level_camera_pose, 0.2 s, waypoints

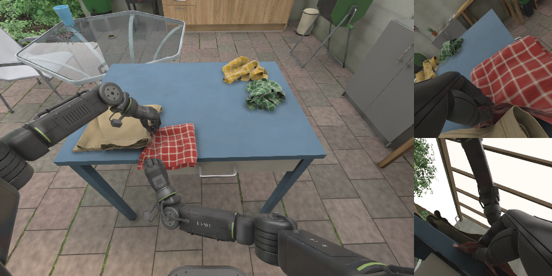R -210 546 339, -50 31 81, -16 -95 27, 0, tips 11 31 105, 14 43 105, 3 42 106, -11 38 102, -23 40 92. L -198 504 459, 0 100 0, -94 1 -34, 0, tips 13 -32 105, 22 -40 105, 4 -41 106, -11 -39 102, -23 -39 92. Base. Head 0 50. Camera 1344, 0 77 64, 100 0 0
R447637335450531581484405527000t500500500i500500500m500500500r500500500l500500500 L451626365500600500406501466000t500500500i500500500m500500500r500500500l500500500 B500500500 E500500

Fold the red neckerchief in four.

R447636335450531581484405527000t503519492i502488495m501493496 Lt501481493i495509496m500507497 E500499
